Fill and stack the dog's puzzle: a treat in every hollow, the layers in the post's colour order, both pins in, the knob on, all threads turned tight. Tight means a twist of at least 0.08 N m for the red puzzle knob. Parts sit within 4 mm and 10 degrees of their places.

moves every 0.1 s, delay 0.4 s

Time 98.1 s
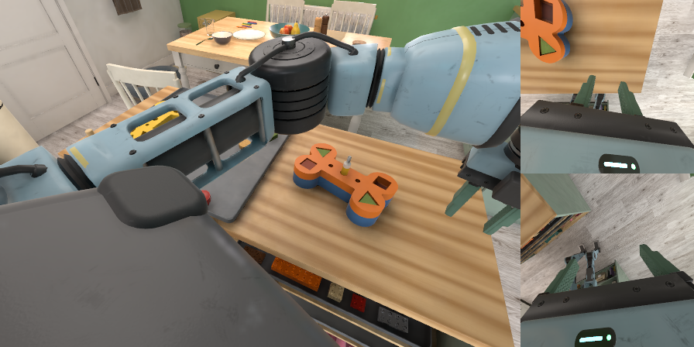C546 R613562215500600500570500428110e589489145 L583583305500600500578501437042e509536325 E546546

L450506517500494501500e453502525
L450507517500493501500
L451506517500493500500
L450507517499493500500
L450507517499494501500
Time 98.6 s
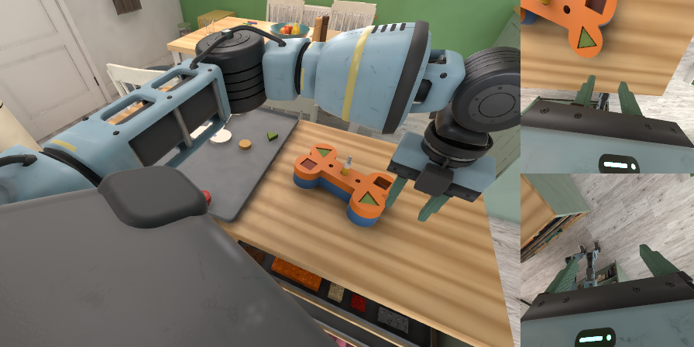C546 R613562215500600500570500428110e589489145 L560586313500600500584500446042e488538341 E546546

L451507517500494501500
L452506517500494501500e447502504
L450506517500494501500e446501500
L450507516500494500500e444503496
L450507516500493500500e443504492
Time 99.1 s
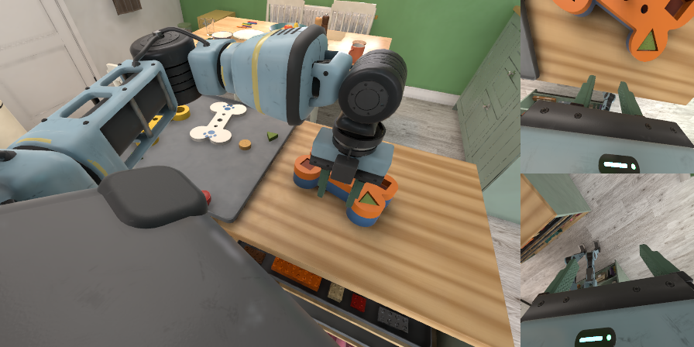C546 R613562215500600500570500428110e589489145 L532590322500600500590500456042e461541351 E546546

L451506517500493500497e444504487
L452506517500494501500e447503483
L451507517500494501500
L451507517500494500500
L451507517500493500500
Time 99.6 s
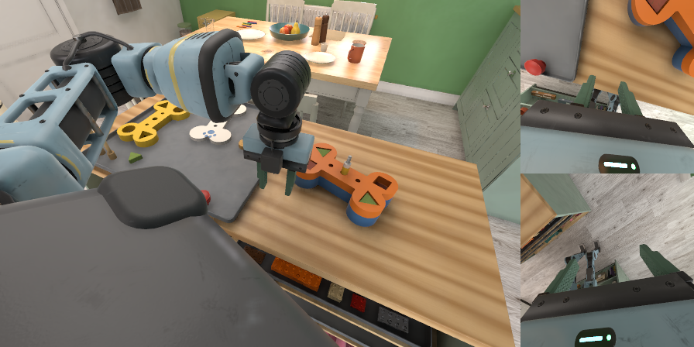C546 R613561215500600500570500428110e589489144 L505593331501600500595500468042e430543349 E546546

L450506517500493500500
L451506517500494501500
L451507518500494501500e463501466
L451507518500494500500e466503464
L451507516500494500500e470502464
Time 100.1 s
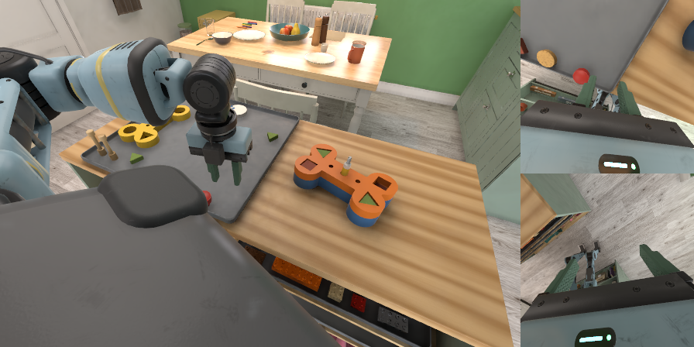C546 R614562216500600500570500428110e590489145 L478598341501600500598500479039e401545337 E546546

L452507516501493500500e474499465
L455510515501494500500e482499471
L462511514500495501500e488499479
L475511510500496501500e493499488
L487510505
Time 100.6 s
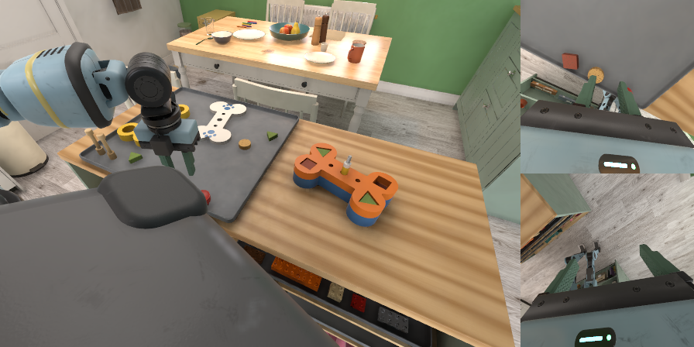C546 R613561215500600500570500428110e589489145 L451601349501600500600499491039e381545317 E546546

L495505502
hold
hold
hold
L502506497
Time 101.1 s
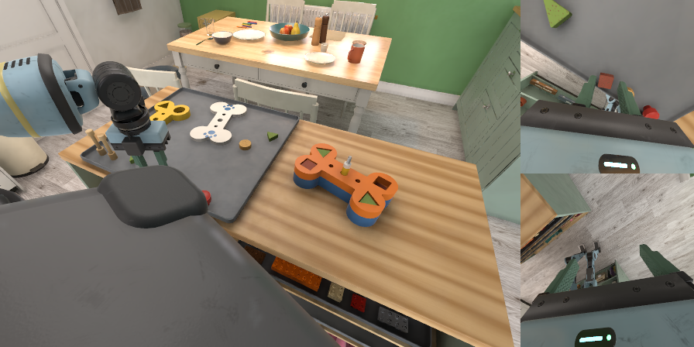C546 R614562216500600500570500428110e589489145 L434607355500600500600500499039e375544307 E546546

L504511494
L503513496
L501512498
L499507499
L499502500
L500500500
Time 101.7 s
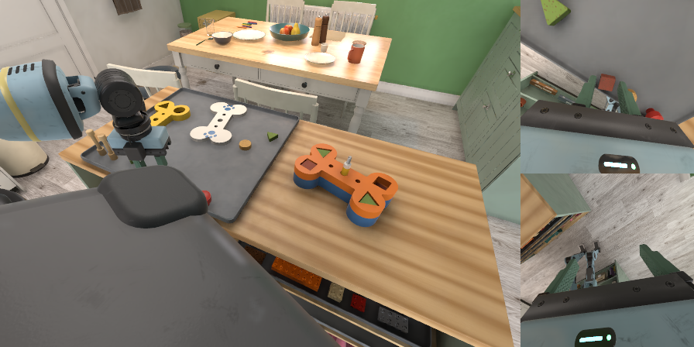C546 R614562216500600500570500428110e590489145 L434609354500600500600500499039e375544307 E546546

L501500500500499500486
hold
L500500500
hold
L500499500
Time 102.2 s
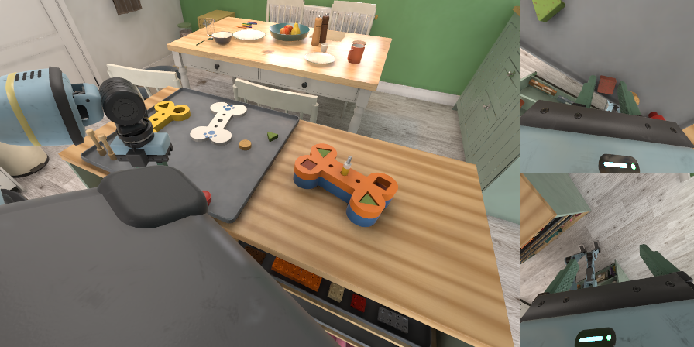C546 R614562216500600500570500428110e589489145 L434613354500600500600500499039e375544307 E546546

L500494500
L502487500500501500500
L509477500500503500500
L519469499500505500500e505504510
L532471497500506500500
L543477496500507500500
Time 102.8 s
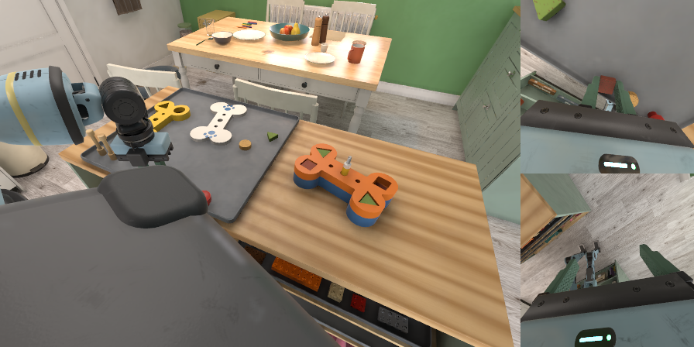C546 R614562216500600500570500428110e589489145 L435612354500600500600500500027e375544307 E546546

L550483496500508500500
L551488497500507500500
L551490496499507500500
L551490496499507500500
L552490496500507500500
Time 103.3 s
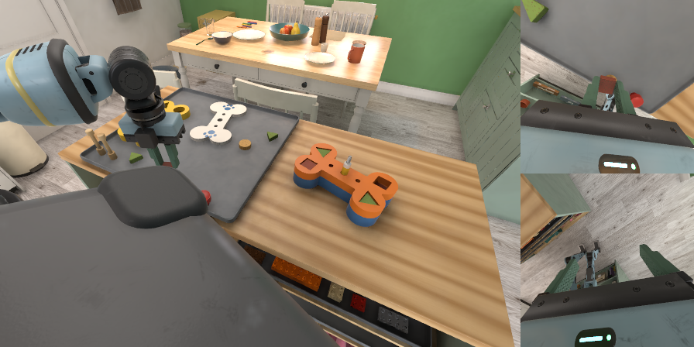C546 R613562215500600500570500428110e589489145 L448598353500600500600500491027e380544316 E546546

L552489496500507500500
L552489496500507499500e546495527
L552489496500508499500
L551490496500507500500
L552490496500507500500
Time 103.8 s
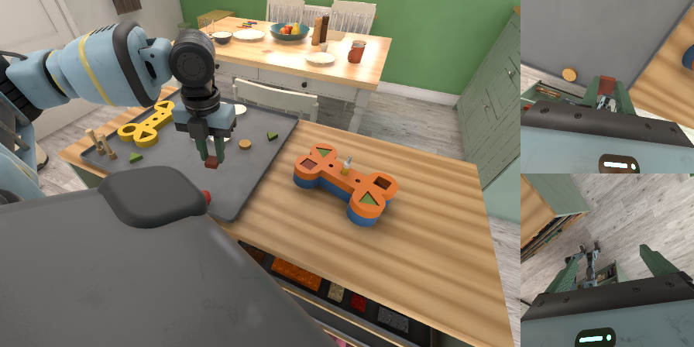C546 R613562215500600500570500428110e589489145 L476591351500600500597500477027e401544337 E546546

L552490496500507500500
L551489496500507499500
L551489496501508499500
L551490497501508500500e550492501
L552490496500507500500e553489497
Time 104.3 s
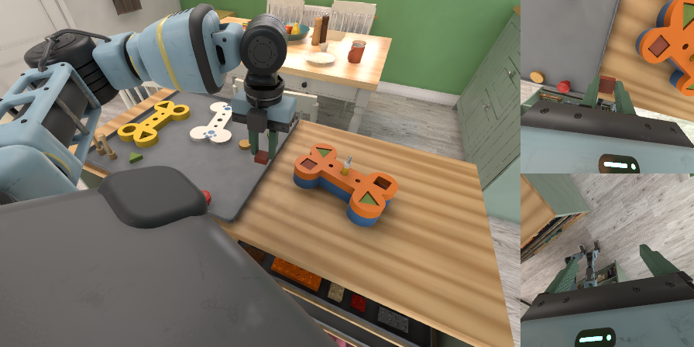C546 R613562215500600500570500428110e589489145 L501586349499600500594500466027e428542349 E546546

L552490496500507500500
L552489496500507499500
L551491496500507499500
L551494497501507499500
L550500497501507500500
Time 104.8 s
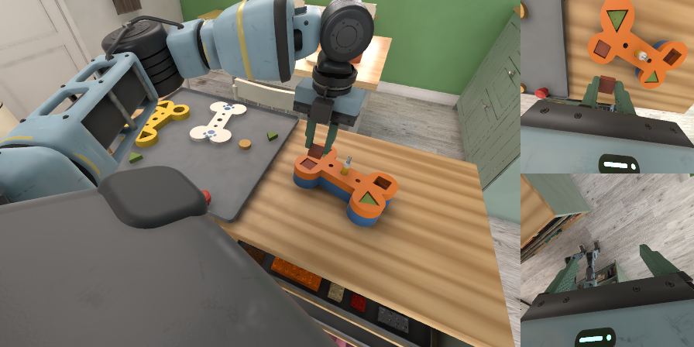C546 R613562215500600500570500428110e589489145 L532580347499600500587501452027e457538351 E546546

L542517497501507500500
L533533498501507499500
L521542500500507499500e517517491
L510541501500506499500
L503531501500504500500
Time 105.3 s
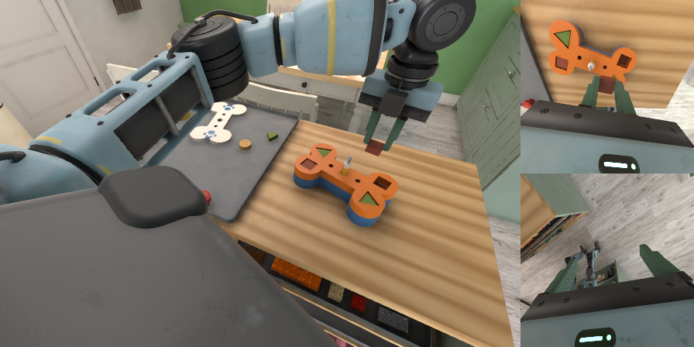C546 R613562215500600500570500428110e589489145 L560576345499600500580500440027e485535343 E546546

L501520500500502500500
L500508501
hold
hold
hold
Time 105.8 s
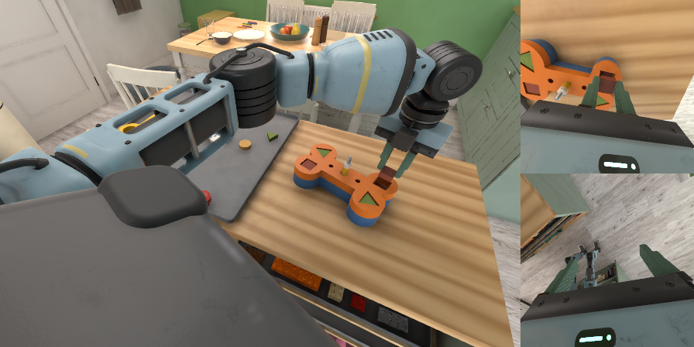C546 R614562215500600500570500428110e589489145 L571595344499600499573500431027e495544338 E546546

L500503499
L499506498501501500500
L499507498
L499507499
L500507500
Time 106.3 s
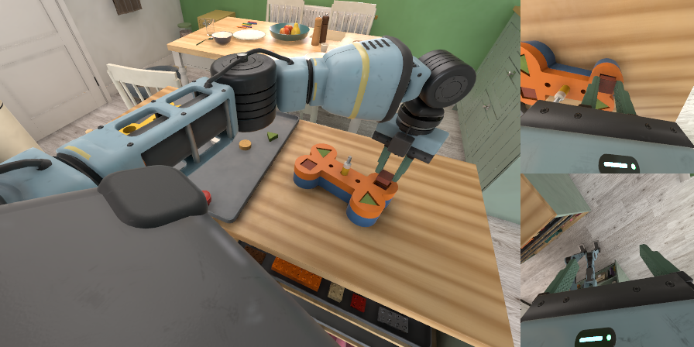C546 R614562216500600500570500428110e589489145 L571597344500600500572500431027e494545338 E546546

L500506500500500500511
L500504500
hold
hold
hold
